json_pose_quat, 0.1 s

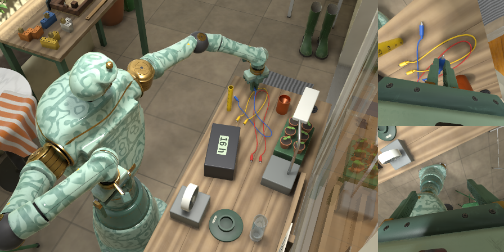R 300 -198 405, 0 -1 -100, 0 -100 1, 110. L 324 716 103, 0 1 -100, 54 84 1, 11. Base. Camera 821 -502 1511, -36 48 -80, 82 57 -2
{"right": {"position": [0.300, -0.198, 0.405], "rotation": [0.003, 1.000, 0.000, 0.000], "gripper": 0.110}, "left": {"position": [0.324, 0.716, 0.103], "rotation": [0.003, -0.284, -0.959, -0.005], "gripper": 0.011}, "base": [0.000, 0.000, 0.000]}

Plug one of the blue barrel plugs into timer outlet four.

{"left": {"position": [0.366, 0.682, 0.129], "rotation": [-0.009, -0.353, -0.935, -0.017], "gripper": 0.000}}
